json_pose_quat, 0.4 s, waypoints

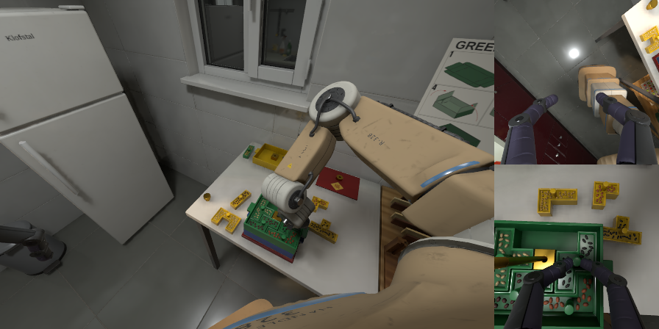R 303 -319 902, 24 -34 -91, -81 -58 0, 9, tips 0 -13 146, 0 13 146. L 341 265 1165, 0 0 -100, 0 -100 0, 59, tips 0 38 146, 0 -38 146. Base. Head -26 43. Camera 92 -35 1477, 66 -32 -68, -44 -90 0
{"right": {"position": [0.303, -0.319, 0.902], "rotation": [0.097, 0.869, -0.448, 0.186], "gripper": 0.009, "thumb": [0.000, -0.013, 0.146], "index": [0.000, 0.013, 0.146]}, "left": {"position": [0.341, 0.265, 1.165], "rotation": [0.001, -1.000, 0.000, 0.001], "gripper": 0.059, "thumb": [0.000, 0.038, 0.146], "index": [0.000, -0.038, 0.146]}, "base": [0.000, 0.000, 0.000], "head": [-0.450, 0.750]}

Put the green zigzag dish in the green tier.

{"right": {"rotation": [0.097, 0.870, -0.447, 0.184], "gripper": 0.019, "thumb": [0.000, -0.018, 0.146], "index": [0.000, 0.018, 0.146]}, "left": {"position": [0.341, 0.265, 1.166], "thumb": [0.000, 0.039, 0.146], "index": [0.000, -0.038, 0.147]}, "head": [-0.442, 0.756]}
